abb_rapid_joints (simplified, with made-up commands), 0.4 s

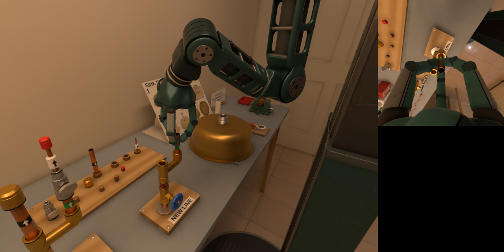R joints -61 -12 132 -37 -100 -125, 249 174 218, 0 0 -100, -99 12 0, 9, tips 0 -12 151, 11 6 152, -12 7 151. Torso joints 839. Base. Camera -23 510 467, 51 -74 -44, -82 -57 1
MoveAbsJ [-61.2,-12.0,131.8,-36.9,-99.8,-125.2], v10, fine, tool0;
g_MoveTo 9.0;
Set_thumb [0.0,-11.5,151.2];
Set_index [11.0,6.3,151.6];
Set_middle [-12.2,7.1,151.4];
Set_torso [839.4];
Set_base [0.0,0.0,0.0];

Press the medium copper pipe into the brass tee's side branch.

MoveAbsJ [-61.2,-11.8,132.0,-36.8,-100.2,-125.4], v10, fine, tool0;
g_MoveTo 11.1;
Set_thumb [0.0,-13.1,151.5];
Set_index [12.5,7.1,152.1];
Set_middle [-13.6,7.8,151.6];
Set_base [-0.1,0.0,0.0];
